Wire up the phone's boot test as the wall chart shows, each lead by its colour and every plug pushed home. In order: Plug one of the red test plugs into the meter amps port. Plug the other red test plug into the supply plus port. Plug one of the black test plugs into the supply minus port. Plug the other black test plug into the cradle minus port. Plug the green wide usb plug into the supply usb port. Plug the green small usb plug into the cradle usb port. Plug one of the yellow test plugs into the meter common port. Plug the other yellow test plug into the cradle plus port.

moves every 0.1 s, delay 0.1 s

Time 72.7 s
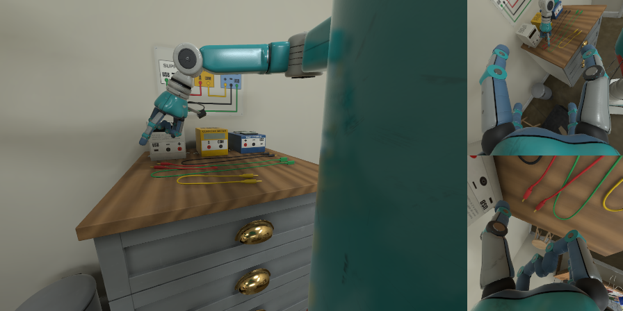C513 R449510359455589505488500401126t500428623i507500574m500573623r495500574e545459358 L418430241520555581597477492126t500573623i573500623m500427623r427500623e393458157 E442513

Rt500502500i588500535m500498500r410500536
R500500501t500510500m500490500
R499502505t500517500m500488500
R498504507t500519499m500489499
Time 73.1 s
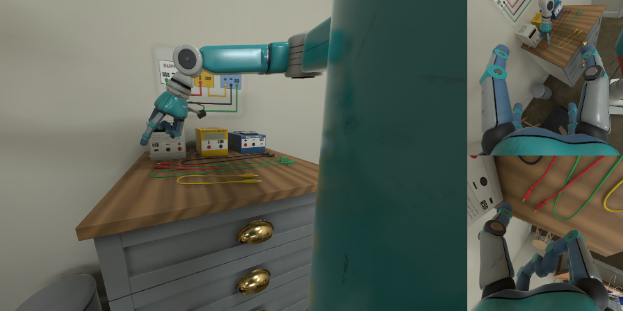C513 R448511360455589505488500401114t500437624i507500574m500564624r495500574e545459358 L418430241520555581597477492126t500573623i573500623m500427623r427500623e393458157 E442513

R497504507t500518499m500490499
R497505508t500516497m500489500
R498506510t500512496m500488500
R497506512t500503500m500487500
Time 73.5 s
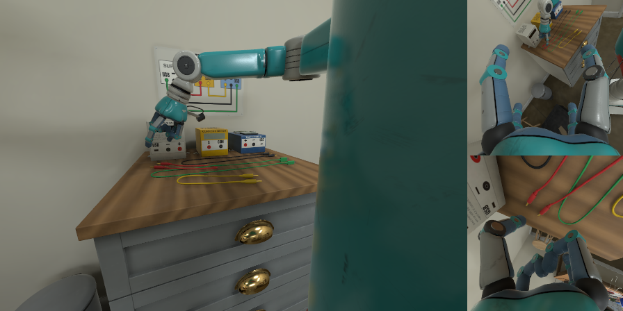C513 R447514364455589505488500401080t500458621i507500574m500552623r495500574e543461359 L418430241520555581597477492126t500573623i573500623m500427623r427500623e393458157 E442513

R496507513t500500501m500488497
R495508513t500505496m500488493
R496508513t500515491m500487489
R496507513t500518490m500488491
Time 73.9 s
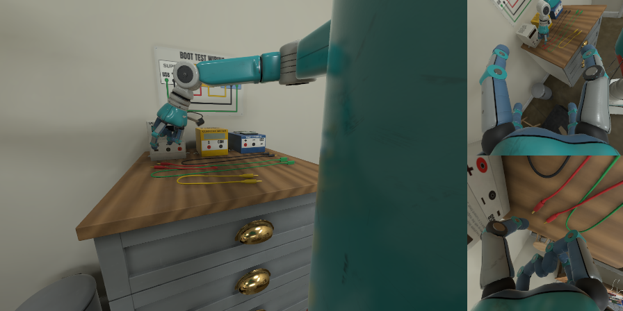C513 R445518370455589505489500401058t500465618i507500574m500536617r495500574e541464359 L418430241520555581597477492126t500573623i573500623m500427623r427500623e393458157 E442513

R497507512m500489494
R497507511t500507497m500489498
R497506510t500507499m500488499
R497505510t500505500m500489500
